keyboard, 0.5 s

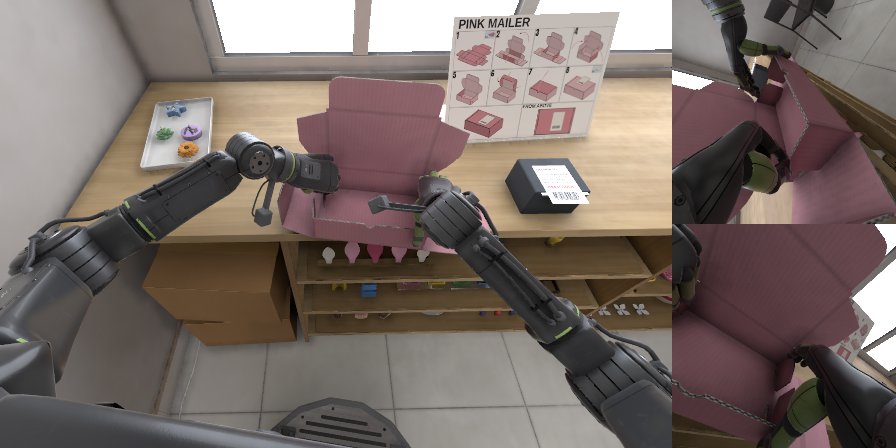R 176 511 417, 5 97 23, 21 -23 95, 96, tips 15 -20 118, 21 114 119, 3 116 119, -13 115 117, -27 109 99. L -26 525 490, 7 87 49, -100 6 5, 0, tips 11 -40 123, 17 -51 125, 6 -45 63, -10 -43 56, -22 -42 51. Base. Head 8 53. Camera 1370, 0 80 60, 100 0 0

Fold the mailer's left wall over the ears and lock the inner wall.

R> a1 w1 thumb 0 7 3 index 0 -2 1 middle 1 1 -1 ring 0 -4 3 little 0 -4 4 L> d2 r15 w3 i1 l1 thumb 0 3 3 index 0 -2 3
